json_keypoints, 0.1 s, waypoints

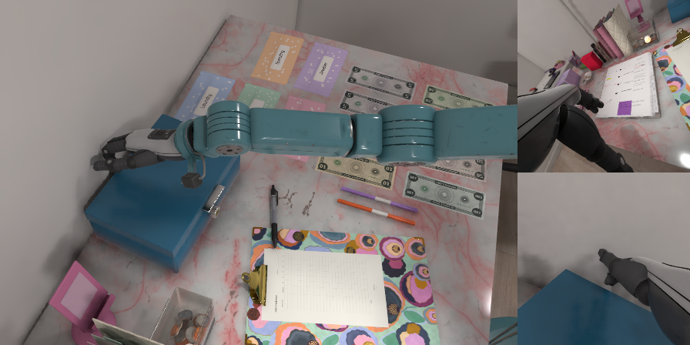R 722 -604 92, 39 -1 -92, 56 -79 24, 0, tips 65 95 80, 23 81 105, 5 106 126. L 408 -40 160, 0 0 -100, -100 0 0, 96, tips 15 12 123, 21 -106 124, 4 -106 125. Camera 775 -65 815, -28 -52 -80, -90 43 4
{"right": {"points": [675.6, -602.8, 202.9, 716.9, -595.9, 90.0, 728.0, -611.8, 94.9], "thumb": [64.5, 95.5, 79.8], "index": [23.1, 80.5, 105.0], "middle": [4.5, 106.1, 125.6]}, "left": {"points": [407.7, -40.2, 280.3, 349.8, -40.2, 160.3, 465.8, -40.1, 160.4], "thumb": [15.2, 12.0, 123.1], "index": [21.2, -105.7, 124.2], "middle": [4.1, -106.2, 125.3]}}

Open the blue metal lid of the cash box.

{"right": {"points": [675.3, -601.2, 183.7, 716.9, -594.9, 70.9, 728.0, -610.8, 75.8], "thumb": [63.6, 96.0, 79.5], "index": [23.6, 81.0, 105.7]}, "left": {"points": [407.7, -40.2, 280.5, 349.7, -40.2, 160.5, 465.7, -40.2, 160.5]}}
